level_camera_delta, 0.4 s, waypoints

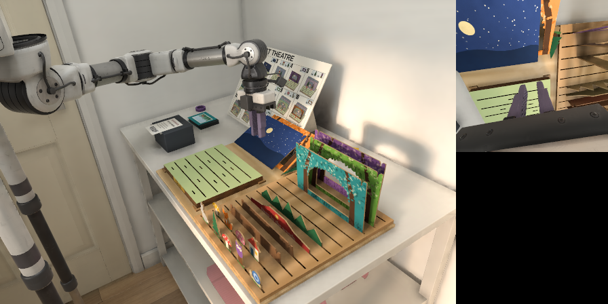R 46 463 897, 1 99 -17, 61 -14 -78, 20. Base. Camera 591, -5 50 86, 100 9 0

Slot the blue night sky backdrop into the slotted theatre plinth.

R494511560450397532500 B500500500
